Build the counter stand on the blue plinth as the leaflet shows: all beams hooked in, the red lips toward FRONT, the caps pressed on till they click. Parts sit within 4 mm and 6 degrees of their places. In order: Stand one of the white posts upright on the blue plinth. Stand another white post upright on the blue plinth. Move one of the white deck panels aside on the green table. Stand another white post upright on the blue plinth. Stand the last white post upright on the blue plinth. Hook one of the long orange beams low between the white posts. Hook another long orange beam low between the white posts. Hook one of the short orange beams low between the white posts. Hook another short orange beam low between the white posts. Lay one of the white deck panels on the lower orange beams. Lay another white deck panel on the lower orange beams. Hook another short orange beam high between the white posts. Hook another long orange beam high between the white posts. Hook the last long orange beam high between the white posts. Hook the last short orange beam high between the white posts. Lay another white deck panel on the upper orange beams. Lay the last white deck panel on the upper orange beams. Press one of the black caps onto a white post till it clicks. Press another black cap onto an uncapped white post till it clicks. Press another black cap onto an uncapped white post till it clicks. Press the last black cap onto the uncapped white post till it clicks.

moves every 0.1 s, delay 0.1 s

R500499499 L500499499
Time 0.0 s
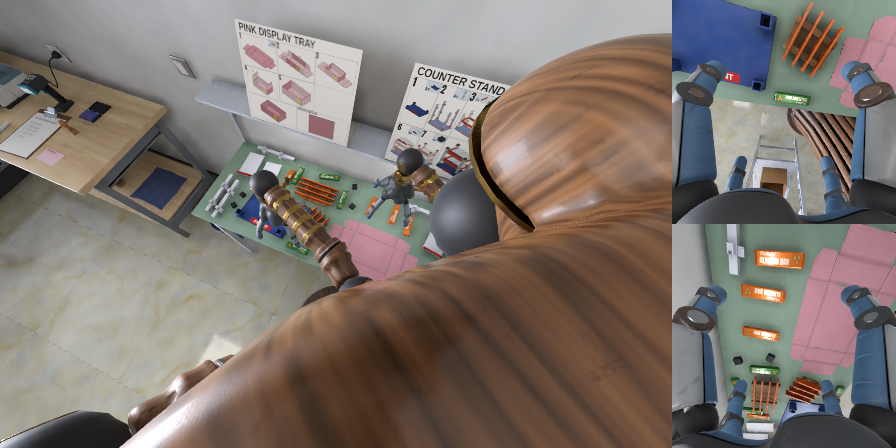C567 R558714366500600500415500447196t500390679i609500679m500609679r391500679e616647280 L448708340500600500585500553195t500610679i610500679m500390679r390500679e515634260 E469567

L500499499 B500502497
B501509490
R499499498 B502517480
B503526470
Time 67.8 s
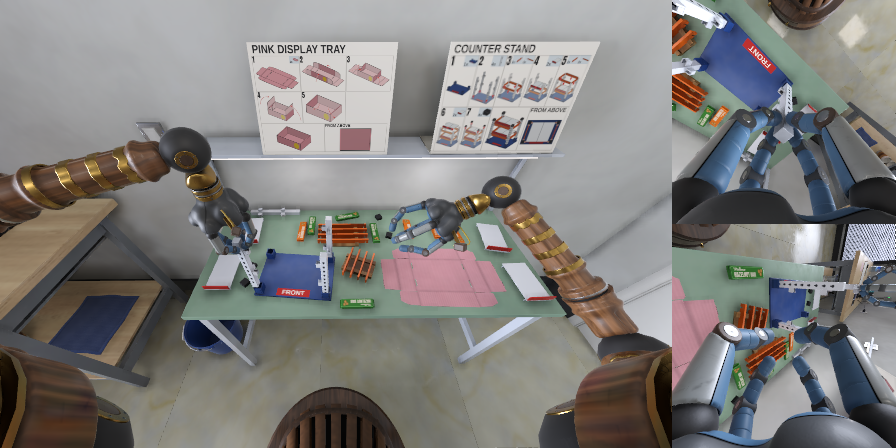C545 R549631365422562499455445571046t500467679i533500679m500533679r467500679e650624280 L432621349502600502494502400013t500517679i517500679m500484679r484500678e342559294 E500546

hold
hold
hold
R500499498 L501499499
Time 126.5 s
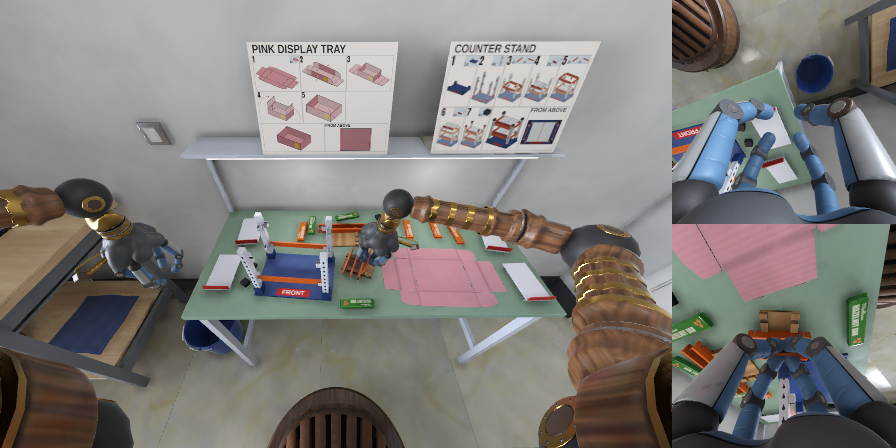C545 R528662371484599506413489452008t500487678i511498679m498514677r486502678e635589326 L371643340500600500410500457047t500533679i533500679m500467679r467500679e335531250 E500546

R467450489500493496500m505486492e472469530
R466452488499493496500e467469530
R462456488499492496500e462470530
R460466488499492496500i482503489m506486492r515494491e456475529
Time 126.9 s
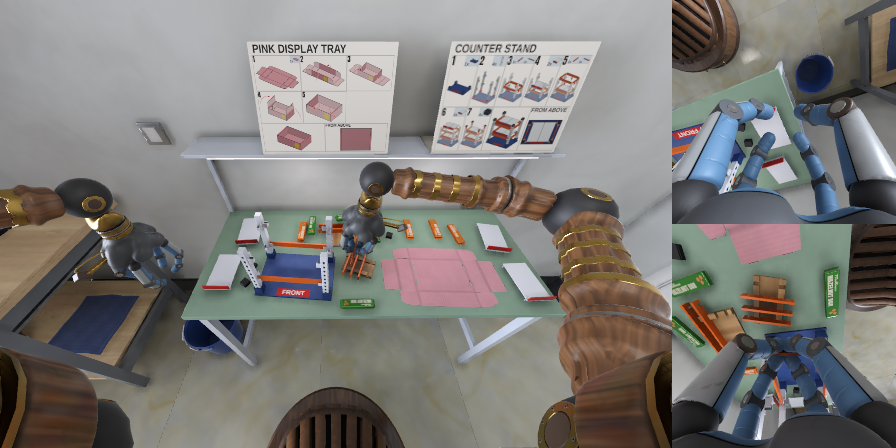C545 R512641366490599505418495443008t500487678i511498679m498514677r486502678e621574339 L371643340500600500410500457047t500533679i533500679m500467679r467500679e335531250 E500546

R464498492498493495500
R471530497497494494500
R481539500497496495500
R490531500498498497500
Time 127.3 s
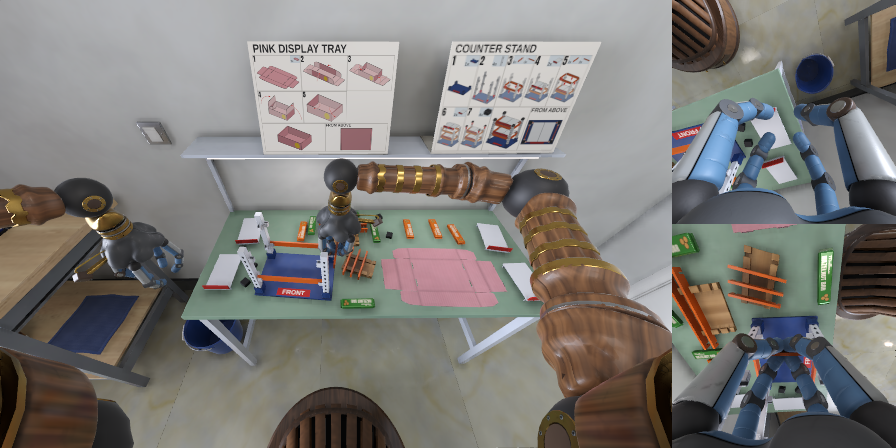C545 R499648364499600500423499436008t500487678i511498679m498514677r486502678e604576347 L371643340500600500410500457047t500533679i533500679m500467679r467500679e336531250 E500546

R497517499500499499500m506487492r514493492e490506503
hold
hold
hold
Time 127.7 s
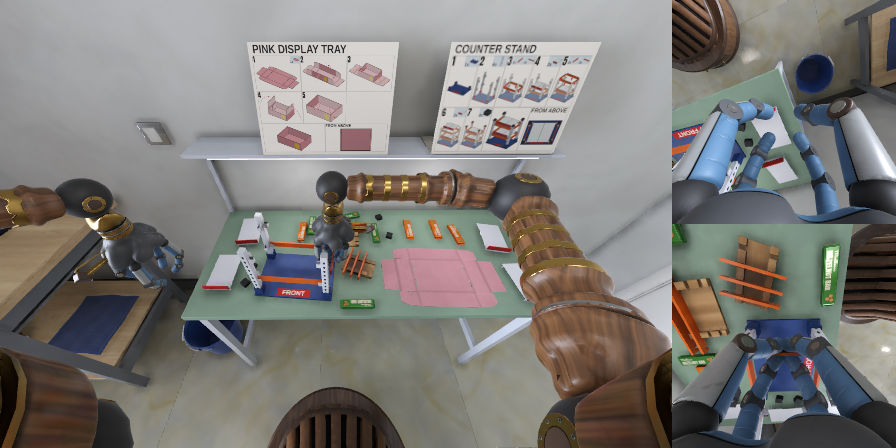C545 R498653364500600500424500435008t500487678i511498679m498514677r486502678e601577348 L371643340500600500410500457047t500533679i533500679m500467679r467500679e336531250 E500546

hold
hold
R501500499
R501500499i482504489m507487493r514492492
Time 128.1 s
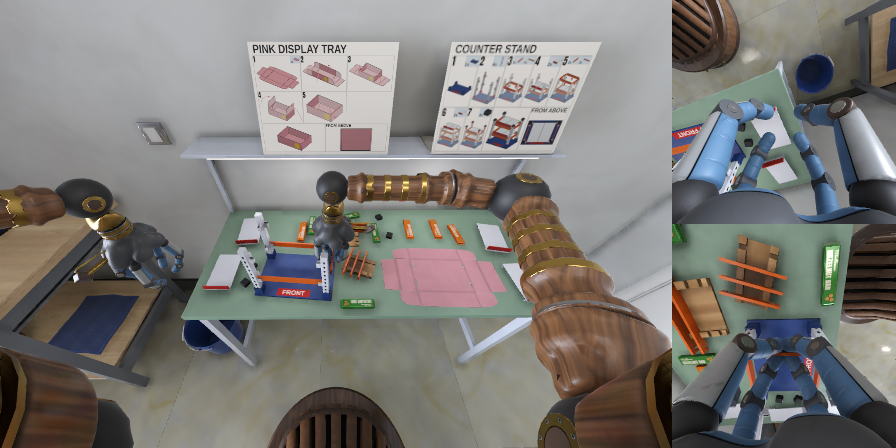C545 R498653364500600500424500435008t500487678i511498679m498514677r486502678e601578348 L371643340500600500410500457047t500533679i533500679m500467679r467500679e336531250 E500546

hold
hold
R501498492500500502500
R501496486500500503500
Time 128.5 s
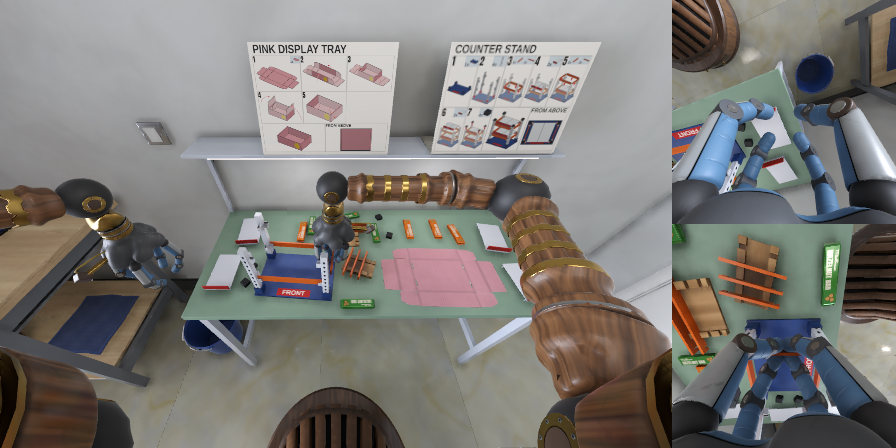C545 R498653362499600500424499435008t500487678i511498679m499514678r486502678e602578347 L371643340500600500410500457047t500533679i533500679m500467679r467500679e336531250 E500546

R501497489
R501498495500499501500
hold
Rt501511494m508488493r513491493
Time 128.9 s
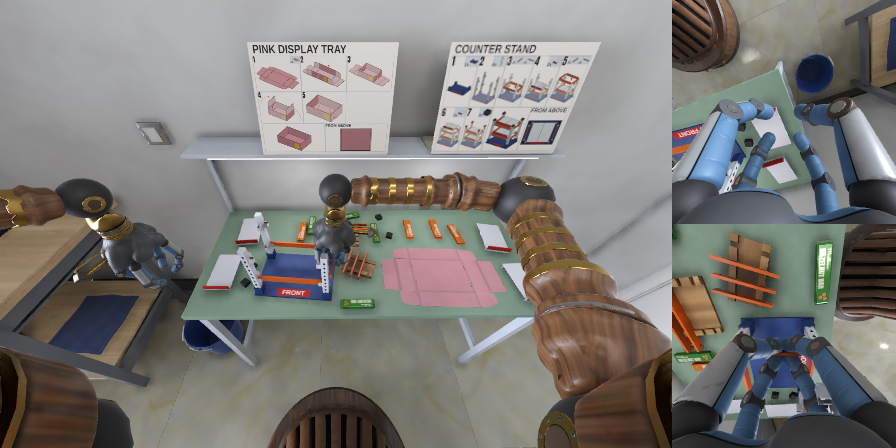C545 R498653360497600500424498435008t500487678i511498679m499514678r486502678e604579347 L371643340500600500410500457047t500533679i533500679m500467679r467500679e336531250 E500546

R500501500500501501500
R499506500500505502500
R498510500500509502500
R497509500501509503500
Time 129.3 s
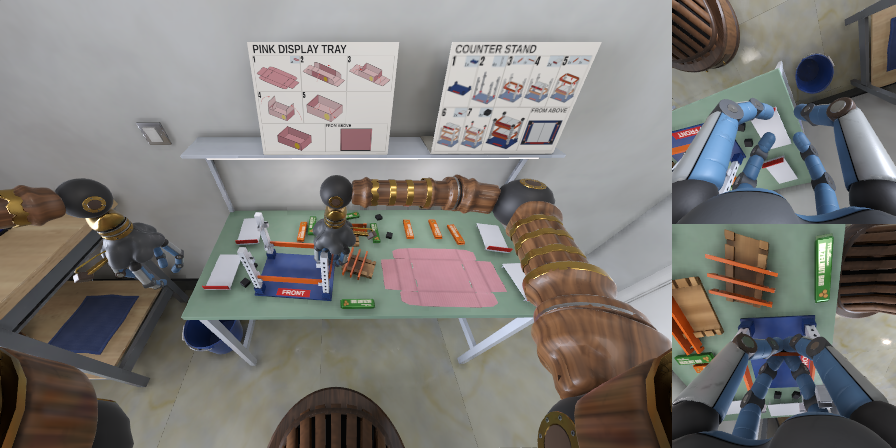C545 R497655360495600500420496440008t500487678i511498679m499514677r486501678e604581346 L371643340500600500410500457047t500533679i533500679m500467679r467500679e336531250 E500546

R496505500501507503500t501512493i482505489m508488493r513491492
R497501497
R497500495500498501500
R497501496500494501500
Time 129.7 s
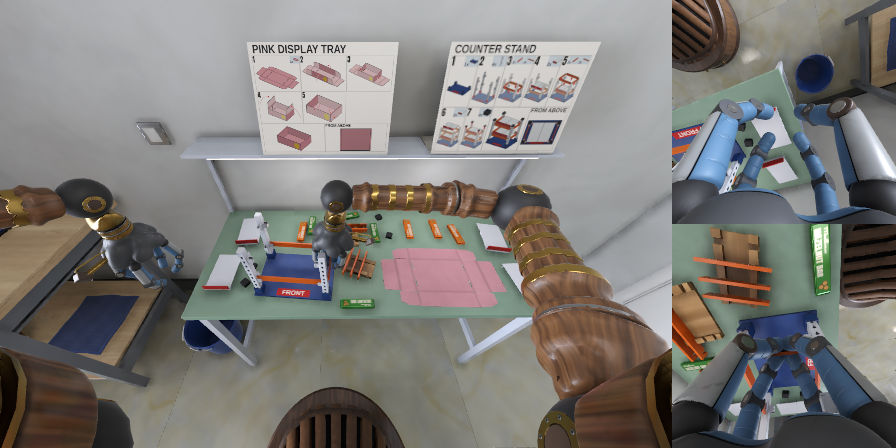C545 R495657360492600501417494444007t500487678i512497679m501513677r486502678e604584346 L371643340500600500410500457047t500533679i533500679m500467679r467500679e336531250 E500546

R497501498501491502500t501512492i481508488m505490494r513489492e498498501
R497501499501492503500
R499501499501494505500
R501503500500497506500
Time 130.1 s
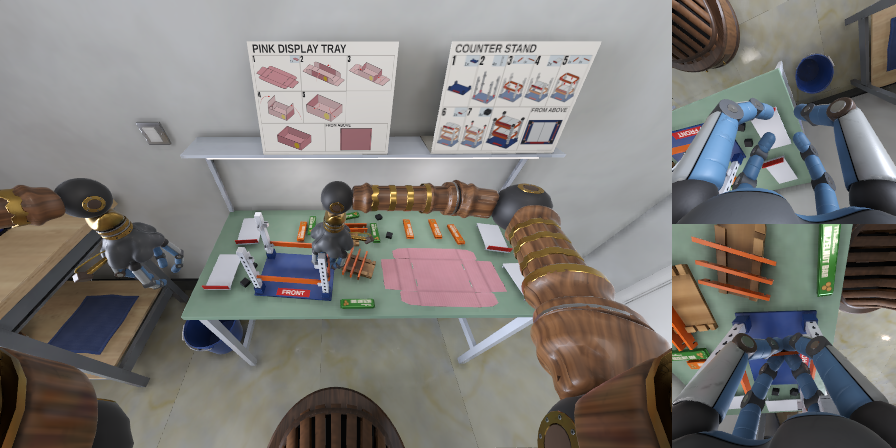C545 R494657360488599501425492434007t500487678i512497679m501513677r486502678e606584345 L371643340500600500410500457047t500533679i533500679m500467679r467500679e336531250 E500546

R502505500500499507500
R502507500501500506500t501512492i481509488
R502508499501501505500t501512492
R501511499t501512493
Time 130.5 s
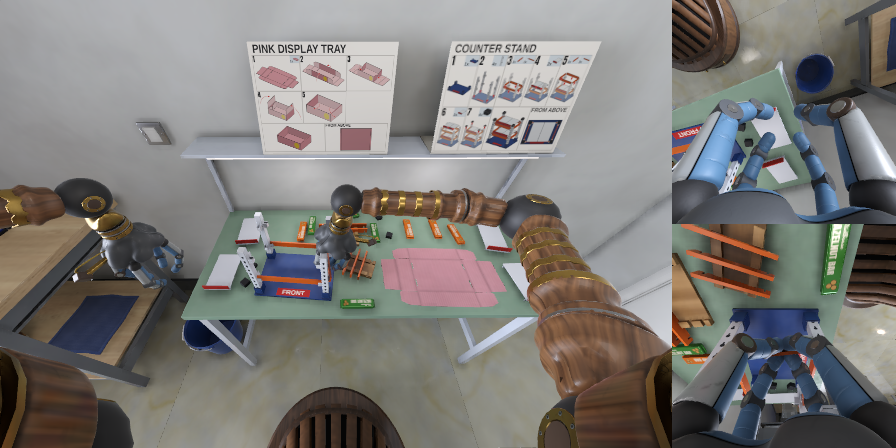C545 R494660360480598500427485434006t500487677i512496679m501513677r486502678e611589342 L371643340500600500410500457047t500533679i533500679m500467679r467500679e336531250 E500546

R500514499t500510495r515488491
R499510499501500501500
Ri481511488
hold
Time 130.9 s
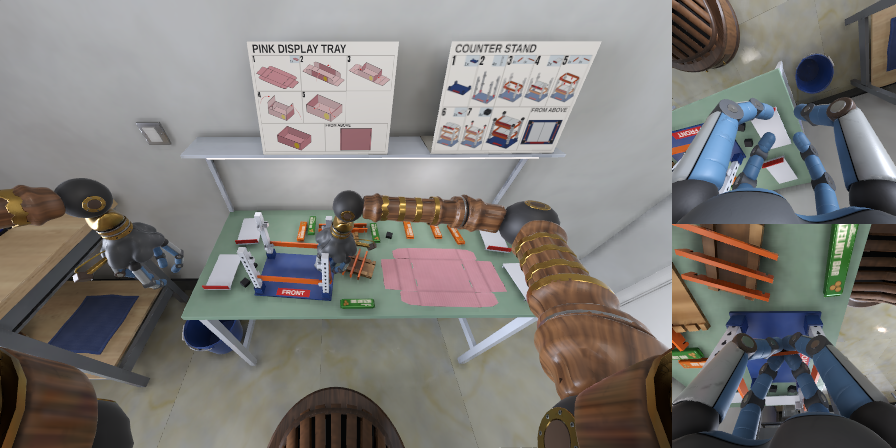C545 R494664360480598500427485434006t500487678i512496679m501513677r486502678e611591341 L371643340500600500410500457047t500533679i533500679m500467679r467500679e336531250 E500546

Rt500511494m505491495
hold
R499501498i481512488
R498501498
R500501498
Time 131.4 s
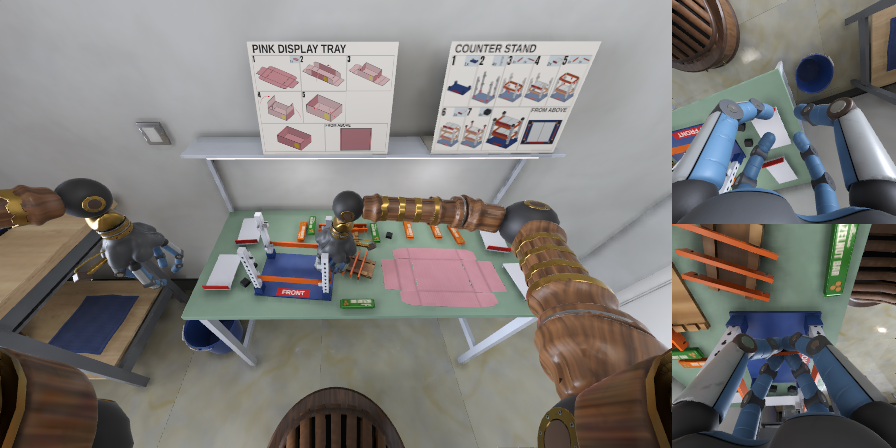C545 R494664360480598500427485434006t500487678i512496679m501513677r486502678e611591341 L371643340500600500410500457047t500533679i533500679m500467679r467500679e336531250 E500546

R502501498
hold
R499501499
hold
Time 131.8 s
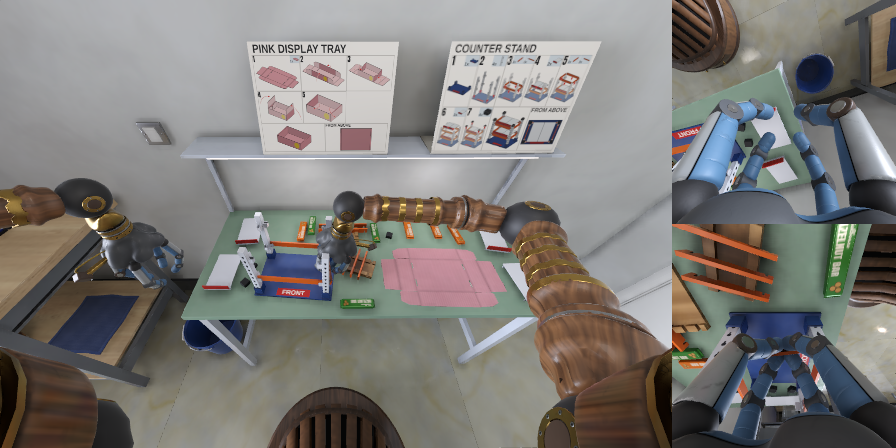C545 R494664360480598500427485434006t500487678i512496679m501513677r486502678e611591341 L371643340500600500410500457047t500533679i533500679m500467679r467500679e336531250 E500546

Rt501511493i481513488m504491495
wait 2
R499500498
R498501499t501511493m503492495
R500501499
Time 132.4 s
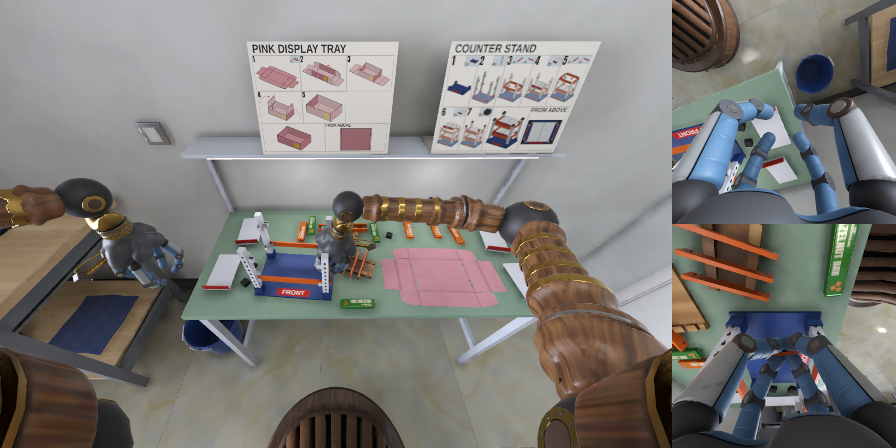C545 R494664360480598500427485434006t500487677i512496679m501513677r486502678e610591341 L371643340500600500410500457047t500533679i533500679m500467679r467500679e336531250 E500546

R503501498
R501501498
R498501498t501511493m503492496
Rt501511493
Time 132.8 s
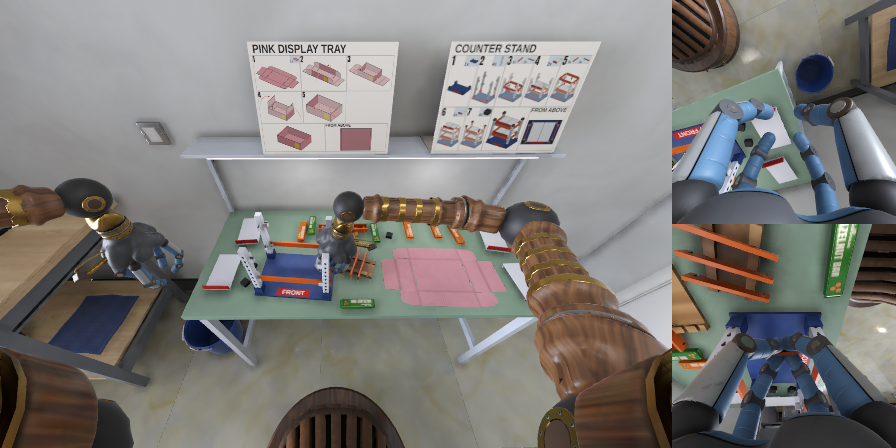C545 R494664360480598500427485434006t500487677i512496679m501513677r486502678e611592341 L371643340500600500410500457047t500533679i533500679m500467679r467500679e336531250 E500546

R500501499t501512493
Rt500510495i480513488r516489490
Rt500510494
hold
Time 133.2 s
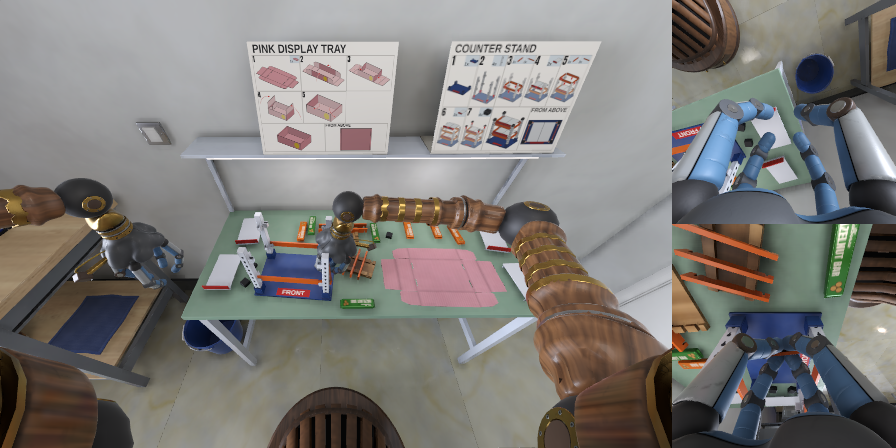C545 R494664360480598500427485434006t500487677i512496679m501513677r486502678e611592341 L371643340500600500410500457047t500533679i533500679m500467679r467500679e336531250 E500546

hold
R500493498
R500485498
R500480499e500490502
R500481499e501489502
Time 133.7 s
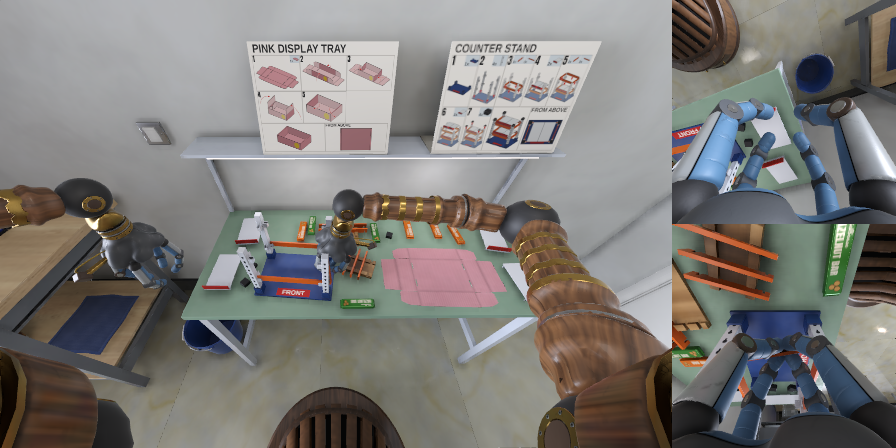C545 R494661360480598501427486434007t500487677i512497679m501513677r486503678e611589341 L371643340500600500410500457047t500533679i533500679m500467679r467500679e336531250 E500546

R500488499
R500495499
hold
hold
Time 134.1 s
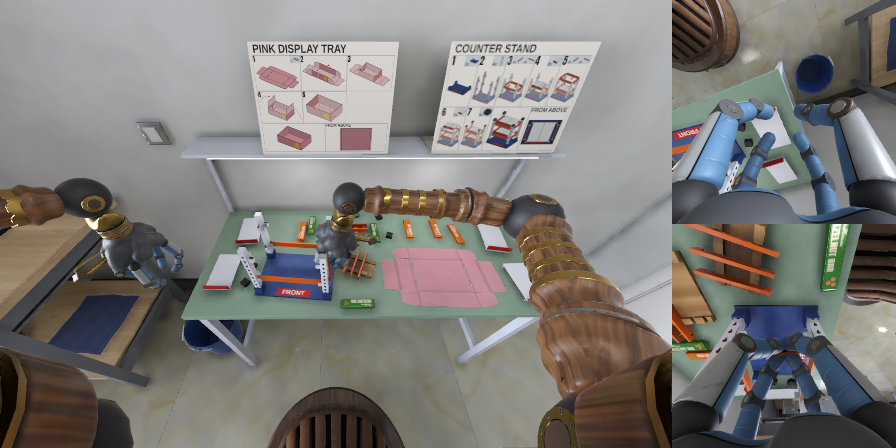C545 R494657360480598501427486433007t500488677i512497679m501513677r486503678e611587342 L371643340500600500410500457047t500533679i533500679m500467679r467500679e336531250 E500546

R495488502499500501500
R490477506498498502500
R495474509493490505500
R505477509488482509500t500509495m501492495
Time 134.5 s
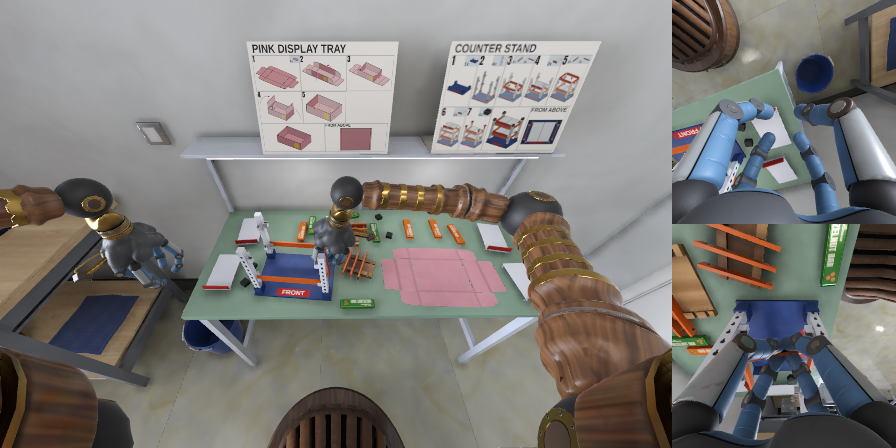C545 R492651362478598498430483431006t500488677i512496679m502513677r486504678e610585343 L371643340500600500410500457047t500533679i533500679m500467679r467500679e336531250 E500546

R519481503485479513500
R531487494486479514500t500510494m503491495
R542500483491486510500m506490494r515489490e534522474
R548514475497496505500e541518467
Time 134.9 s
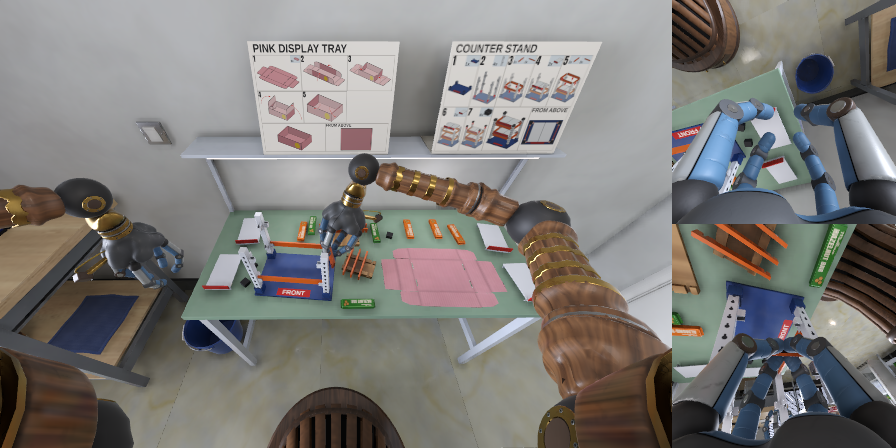C545 R501644361467590471458458420008t500488677i511499679m498515678r486502678e621593335 L371643339500600500410500457047t500533679i533500679m500467679r467500679e336531250 E500546

R548524475503506499500m507489494e544515462
R546531478506513494500e543511460
R545536481508518492500e539509459
R544538484508520493500e536510456
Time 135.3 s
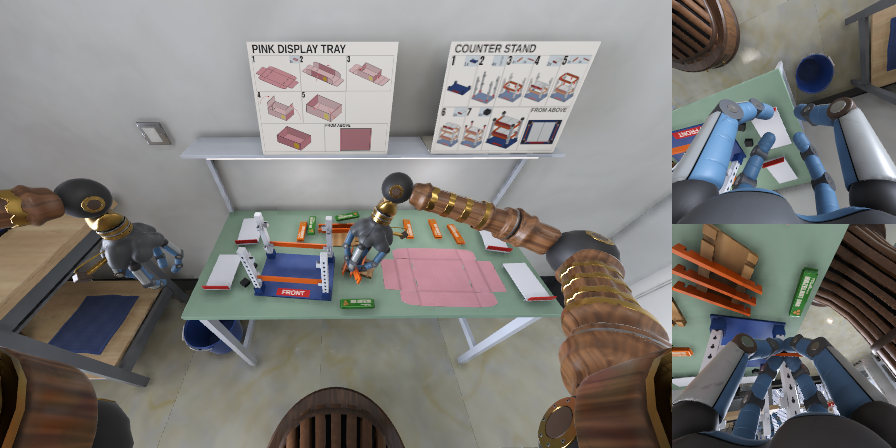C545 R521656352466592480447464423008t500488677i511499679m498515678r486502678e640599317 L371643340500600500410500457047t500533679i533500679m500467679r467500679e335531250 E500546

R542537485508520494500
R540535486508519495500
R532529488506515497500
R524523491504511498500
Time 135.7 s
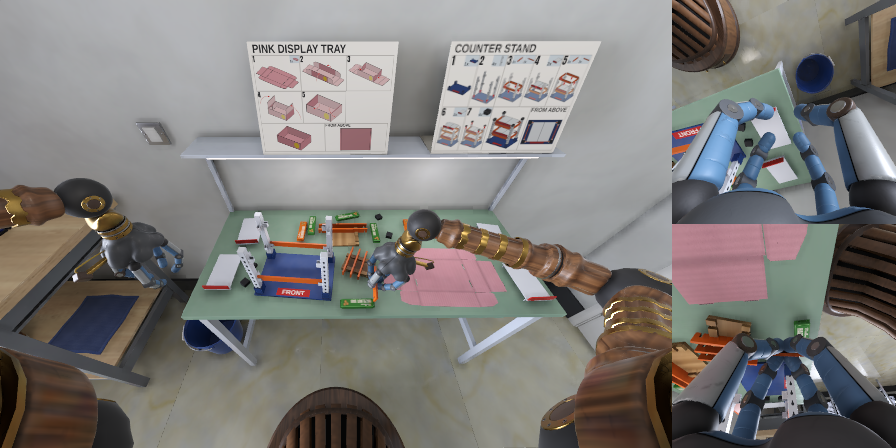C545 R539673347471596501424477439008t500488677i511499679m498515678r486502678e653605296 L371643340500600500410500457047t500533679i533500679m500467679r467500679e335531250 E500546

R513519495503506499500t500511493i482510488r514489491
R504517498501502499500
R500514499
R500511499
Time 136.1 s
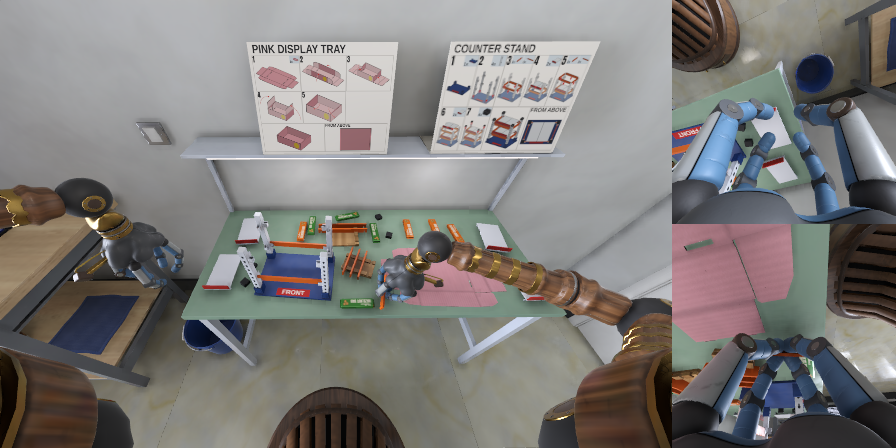C545 R543681346472596506419480444008t500488677i511500679m498515678r486502678e654610291 L371643340500600500410500457047t500533679i533500679m500467679r467500679e335531251 E500546

R501507499
R501503499
R500501499i483509489m508488494r514489492
hold
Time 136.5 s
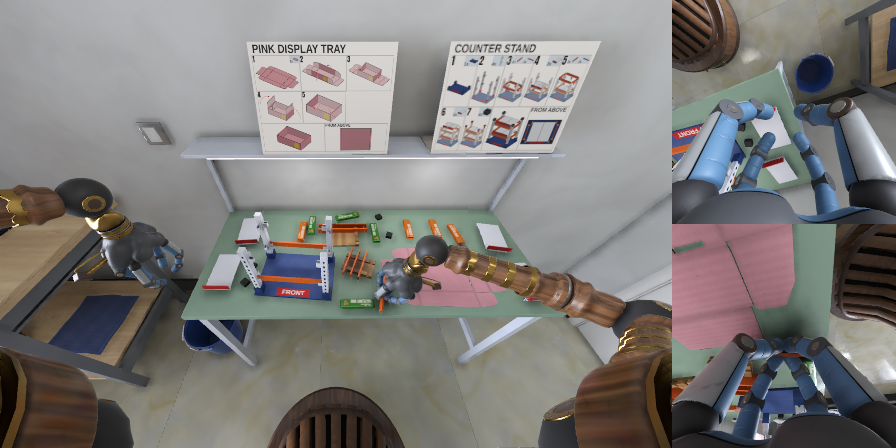C545 R544684346472596506419480444008t500488677i511500679m498515678r486502678e654611290 L371643340500600500410500457047t500533679i533500679m500467679r467500679e335531250 E500546

hold
hold
Rt500506497i491504495m504494497r507496496
Rt500501500i499500500m500499500r501500500
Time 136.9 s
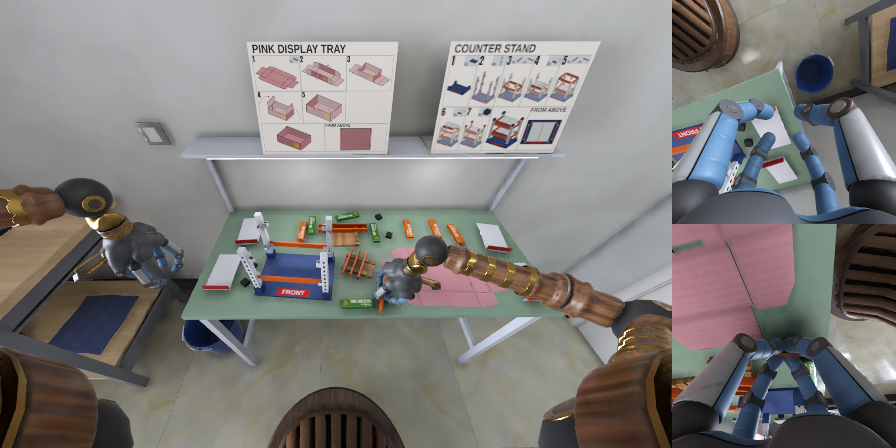C545 R543684346472596506419480444008t500488677i511499679m498515678r486502678e654611291 L371643340500600500410500457047t500533679i533500679m500467679r467500679e335531250 E500546

Rt500499500i501500500m500501500r499500500
Rt500499500i501501500m500502500r498499500
Rt500498499i502501499m501502499r498499499
Rt500498499i502501499m501503499r498499499
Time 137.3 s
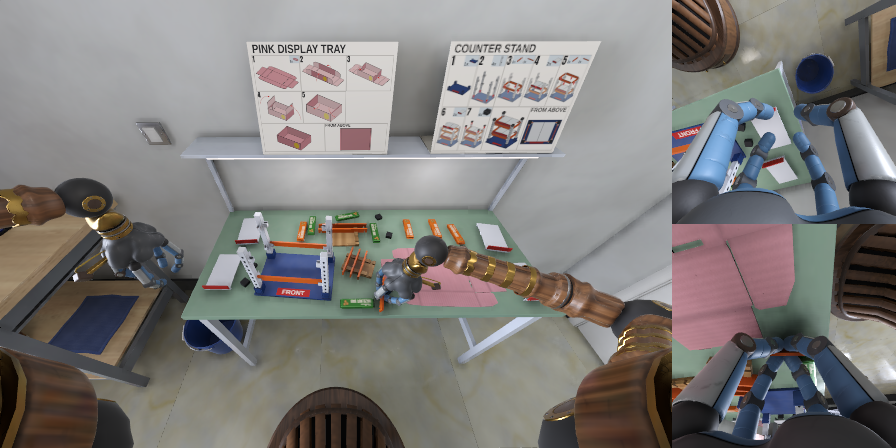C545 R543684346472596506419480444012t500486677i513499680m497517678r483503678e654611291 L371643340500600500410500457047t500533679i533500679m500467679r467500679e335531250 E500546

Rt500490500i513501499m502509500r492498500
Rt500490501i514501499r491498501
Rt500493501i509501500m501505501r494498501
Rt500498501m501501501r498499501
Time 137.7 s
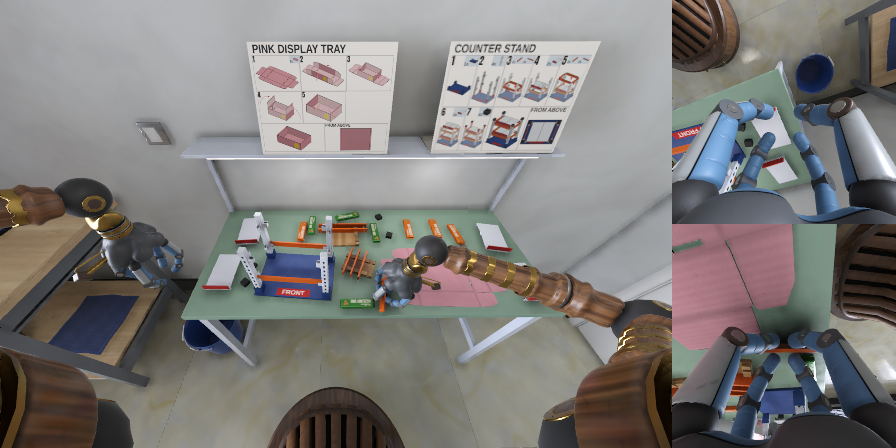C545 R543684346472596506419480444030t500476678i525500678m499525678r475500678e654611291 L371643340500600500410500457047t500533679i533500679m500467679r467500679e335531250 E500546

R501492499t500503501i497500501m501497501r504500500
R501479499m501496500
R498473502500497495500t500504500i495500500m500495500r505500500e495488520
R493477506499491487500t500502499i496500498m500496498r504500498e480482548
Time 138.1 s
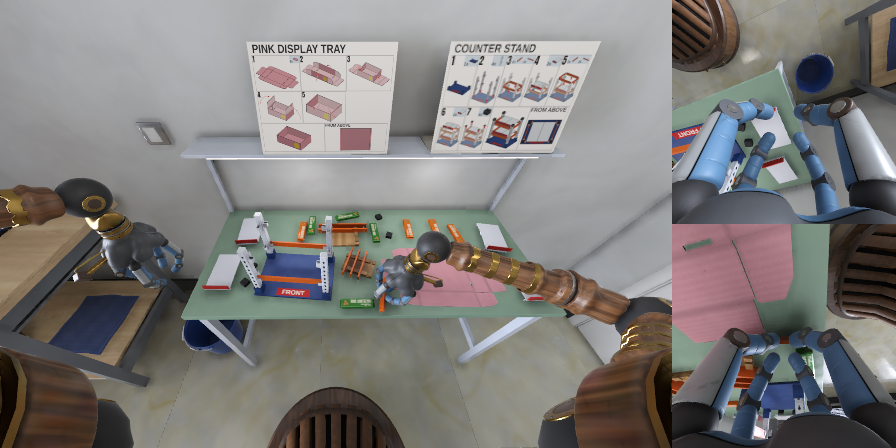C545 R543677346475597506420482443023t500479679i522500679m500521679r479500679e653607294 L371643340500600500410500457047t500533679i533500679m500467679r467500679e335532251 E500546

R489482509498487482500t500501500i499500500m500499500r501500500
R489487510498487482500t500502499i496500498m500497498r503500498
R492491508498490487500t500506497i490500496m500491496r509500496
R497495503499495493500t500510495i484500492m500485492r515500492
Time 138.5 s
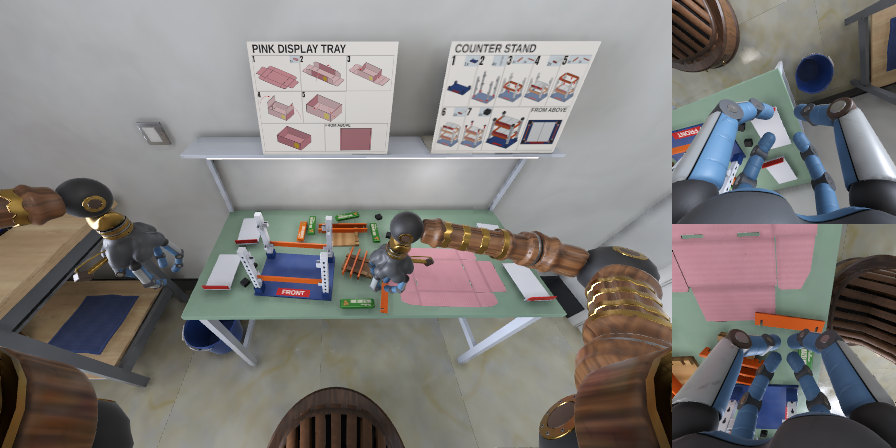C545 R540671349498600500429499430016t500482677i517500677m500517677r483500677e641596317 L371643340500600500410500457047t500533679i533500679m500467679r467500679e336531250 E500546

Rt500509495i486500492m500486492r514500492
R502499498t500495503i506500504m500506504r494500504
Ri509500505m500508505r491500505
hold
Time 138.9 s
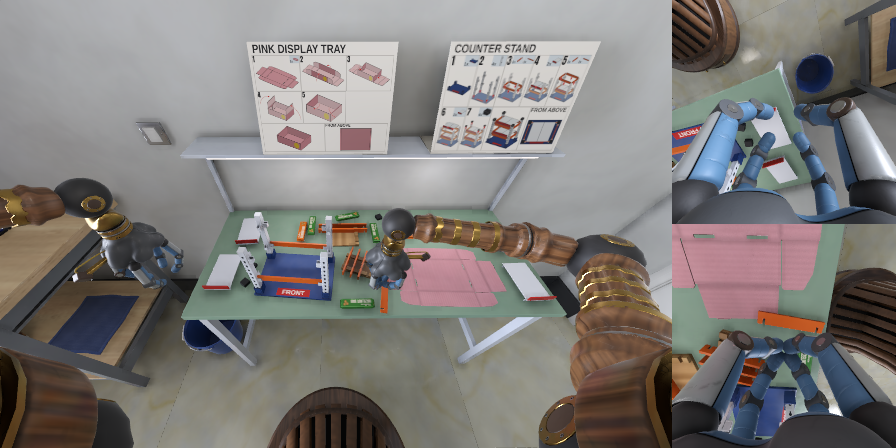C545 R540671350500600500430500429014t500482677i515500677m500516677r485500677e639595319 L371643340500600500410500457047t500533679i533500679m500467679r467500679e335531250 E500546

Rm500504502
R500500499
hold
R501500499
R501500499
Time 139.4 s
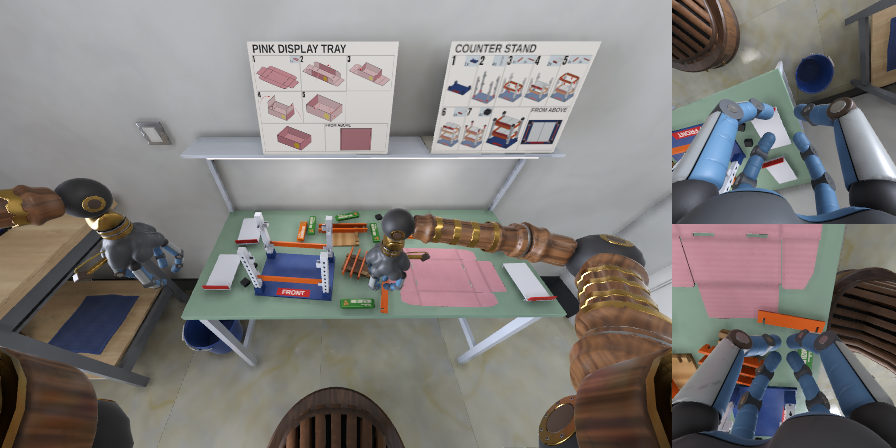C545 R540671350500600500430500429019t500481678i519500679m500519679r481500678e639595319 L371643340500600500410500457047t500533679i533500679m500467679r467500679e335531250 E500546

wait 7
R501499499
hold
hold
R508503505500505500500t500498500i502500500m500502500r498500500
R516508511500510500500t500492500i508500500m500508500r492500500
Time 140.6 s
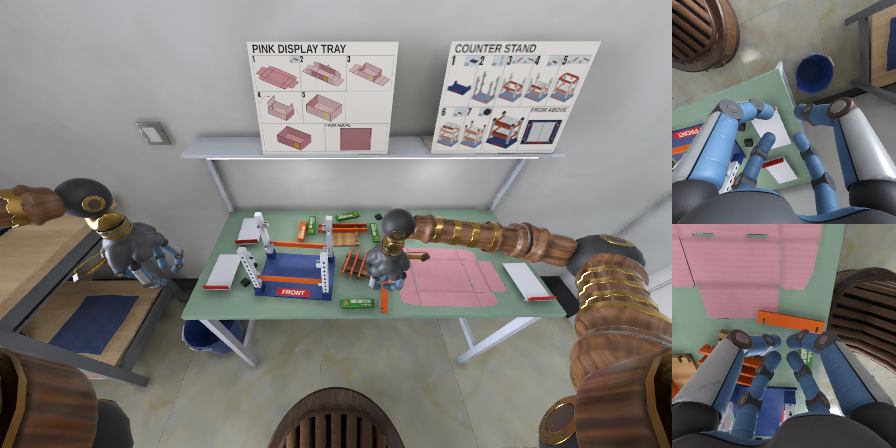C545 R541671351500600500428500431020t500480678i520500679m500520679r480500678e640596319 L371643340500600500410500457047t500533679i533500679m500467679r467500679e336531250 E500546

R518509512500512501500t500487500i513500500m500513500r487500500
R515507510500510501500t500485500i515500500m500516500r484500500
R509504506500506500500r489500501
hold
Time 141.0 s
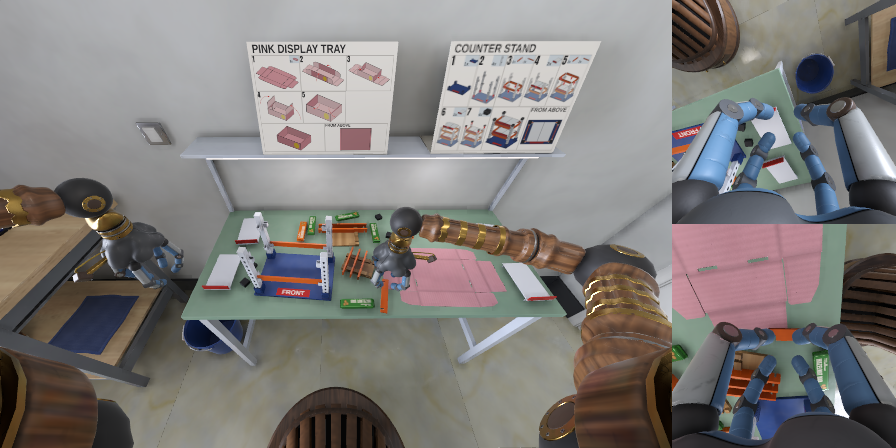C545 R546675356499600500419499442051t500464678i534500678m500535678r466500678e642598315 L371643340500600500410500457047t500533679i533500679m500467679r467500679e335531250 E500546

hold
Rr499500500
R501501499
R501507499
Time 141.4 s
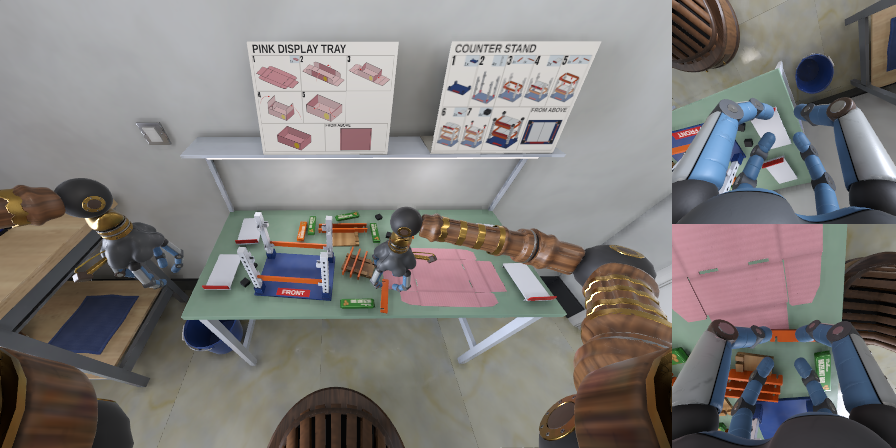C545 R547675356500600500418500442055t500463678i536500679m500537679r464500679e643598315 L371643340500600500410500457047t500533679i533500679m500467679r467500679e335531250 E500546

R501513499500499500500
R500516499
R500517499
R501517499
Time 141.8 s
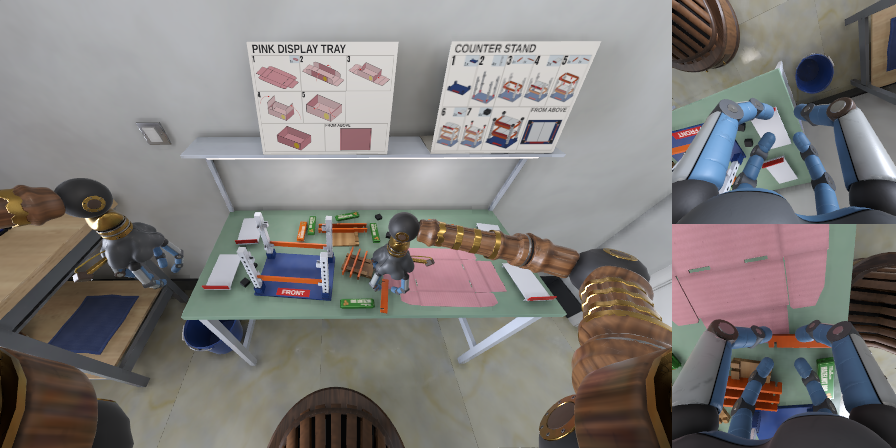C545 R546682355500600499419500441055t500463678i536500679m500537679r463500679e642602314 L371643340500600500410500457047t500533679i533500679m500467679r467500679e335531250 E500546

R501514499
R501508499
Rt500500501
Rt500503501i496500500m500495500r505500500
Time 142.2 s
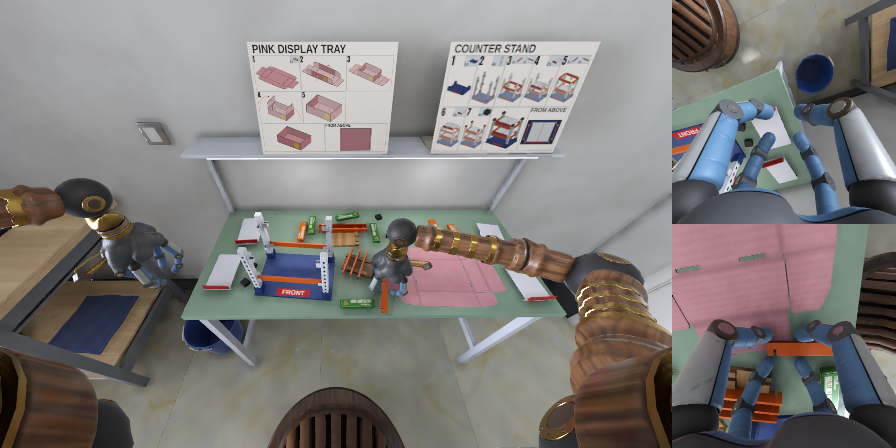C545 R547685356500600500419500441054t500464678i536500679m500537679r463500679e641604314 L371643340500600500410500457047t500533679i533500679m500467679r467500679e335531250 E500546

hold
Rt500504501i496500500r505500500
Rt500504500i496500500m500495500r505500500
Rt500505500i496500500m500495500r505500500
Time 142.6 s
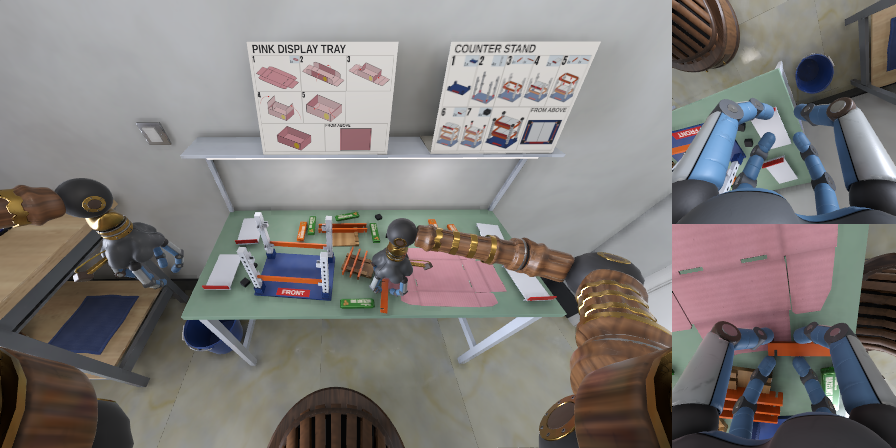C545 R547685356501600501419501441046t500467679i532500679m500532679r469500679e641603314 L371643340500600500410500457047t500533679i533500679m500467679r467500679e335531250 E500546

Rt500506500i496500500m500495500r505500500
Ri495500500m500495500r505500500
Rt500505500i495500500m500495500r505500500
Rt500506500i495500500m500499500r506500500
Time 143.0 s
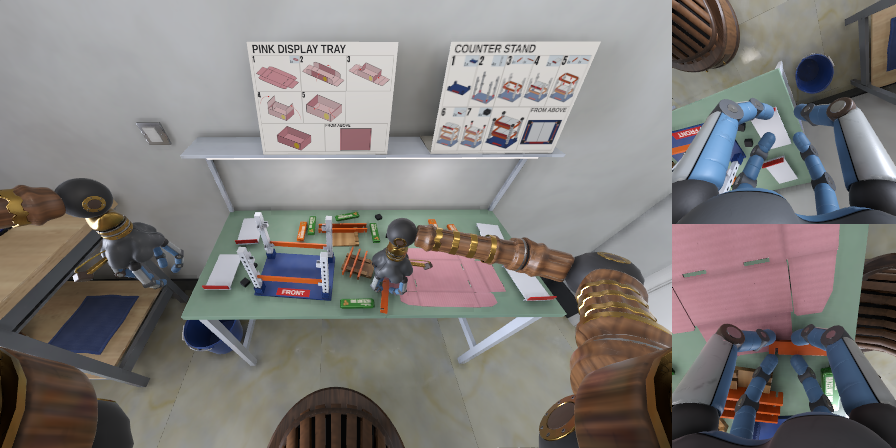C545 R547685356501600501419501442037t500470680i527500679m500527679r474500679e641603314 L371643340500600500410500457047t500533679i533500679m500467679r467500679e335531251 E500546

Rt500501499i495500500r501500499
Rt500503498i496501498m500495498r504500498
Rt500506497i493501496m500490496r508500496
Rm501491496
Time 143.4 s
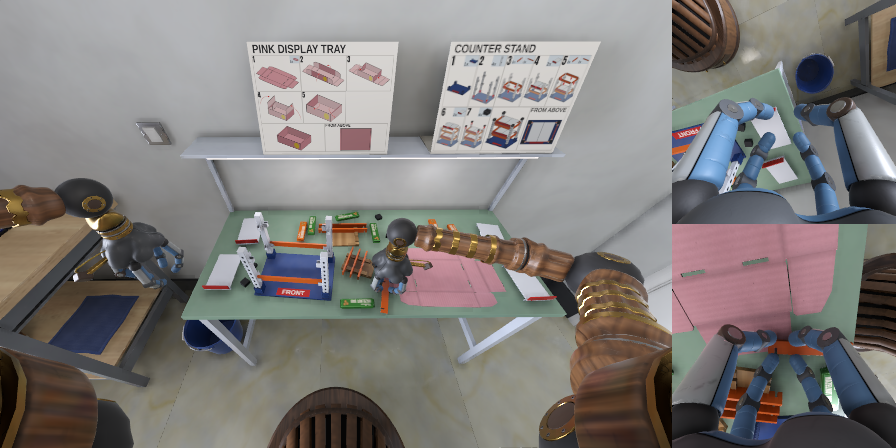C545 R547685356501600500419501441033t500472679i524498678m499524678r477501679e641603314 L371643340500600500410500457047t500533679i533500679m500467679r467500679e335531251 E500546

Ri495503497m501494497
Ri495502497m501494497
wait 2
R499489499 L511491505501504497500t500496500i495500500m500505500r506500499
R497476500499502502500t500505498i493502498m502493497r505498498 L522481511503509493500
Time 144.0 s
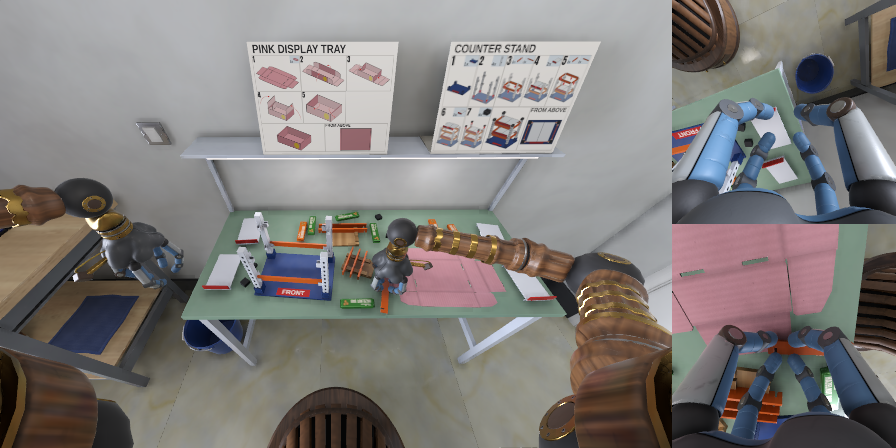C545 R547685356500600500419500441030t500474678i523498677m498523678r481502677e641603314 L372643340500600500409501457046t500533679i533500679m500467679r467500679e335532251 E500546

R491470505499510504500r503499498e498493505 L531473516505513490500t500496500i495500500m500506500r506500500
R484471509498518506500i494502497e495500506 L538469519506515488500t500496500i495500500m500505500r505500500
R479476512497522508500e490507507 L541466521507516488500t500496500
R477481513496522508500m502494497 L542466522509517488500t500499500i497500499m500503499r502500499
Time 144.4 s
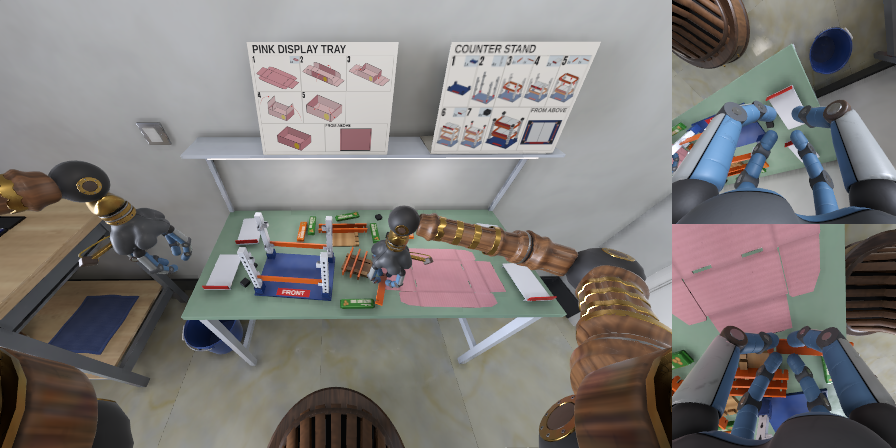C545 R541672359493600499410493458026t500476677i523497678m498522678r482501676e639602316 L386631348516598506404517477034t500528679i527500679m500474679r474500679e334535252 E500546

R477482513495522508500 L542466523510517487500t500495498i492500496m500509496r508500496e496521511
R477482511495523508500 L542466522511517487500t500499500i498500499m500502499r501500499e497523515
R477482510495523508500 L542465522512516488500t500496498i494500497m500507497r506500497e497524516
R476482508494522508500 L542466522512516488500t500493497i490500496m500510495r510500496e497526518
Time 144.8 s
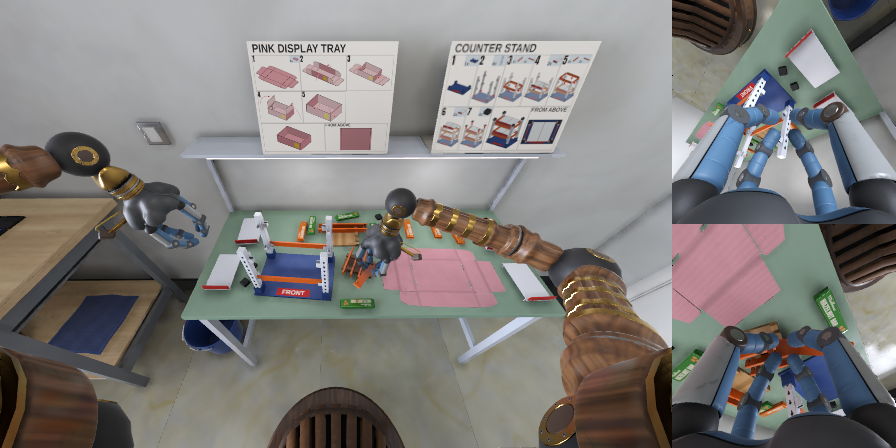C545 R530664364481598495402481493026t500476677i523497677m498522677r481501676e634607319 L405616359536592514407535506025t500524678i522500677m500479677r479500677e333544256 E500546

R475481506493522508500 L543467522513516488500t500491496i488500494m500512494r512500494e499529523
R474480504493521508500 L544469523514515488500t500494497i492500496m500508496r508500496e501529526
R473479501492521509500 L546473522514514489500t500507504i511500506m500488506r489500506e502529527
R473477498491521509500 L545479520514512490500i512500506e505527529
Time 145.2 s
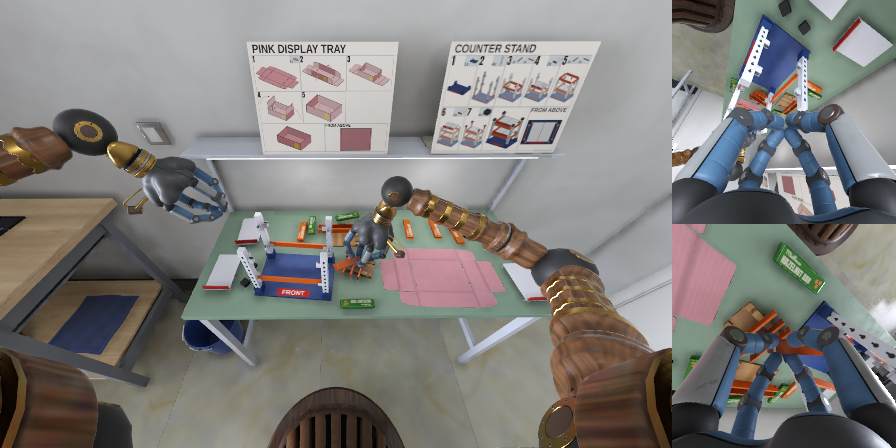C545 R517656366468595493408471527026t500476677i523497677m498522677r481501676e629611321 L424601370554582521418545535008t500516674i513500673m500488673r488501672e333554267 E500546

R472475494490520509500 L539485516512510492500t500507504e505524525
R472473492489519510500 L529491512509507495500e505519521
R471472491488518510500 L516496506505503497500e504511513
R471472493486517510500
